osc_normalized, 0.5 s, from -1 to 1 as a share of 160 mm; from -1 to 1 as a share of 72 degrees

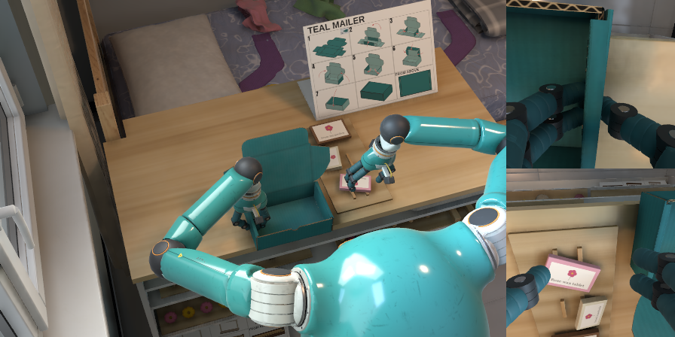R 425 -132 942, 16 16 -97, -5 99 15, 65, tips 0 -42 145, 12 41 146, -12 40 147. L 456 183 831, 1 0 -100, -2 100 0, 4, tips 0 10 143, 12 -10 145, -12 -11 145. Base. Camera -610 433 2374, 63 -15 -76, -28 -96 -3

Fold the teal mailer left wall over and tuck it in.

[0.473, -0.553, 0.030, -0.068, -0.033, -0.023, -0.04, 0.000, 0.000, 0.000, 0.000, 0.000, 0.000, 0.000, 0.000, 0.000, 0.262, 0.084, 0.000, -0.002, 0.005, -0.008, 0.99, 0.000, 0.000, 0.000, 0.000, 0.000, 0.000, 0.000, 0.000, 0.000, 0.000, 0.000, 0.000]
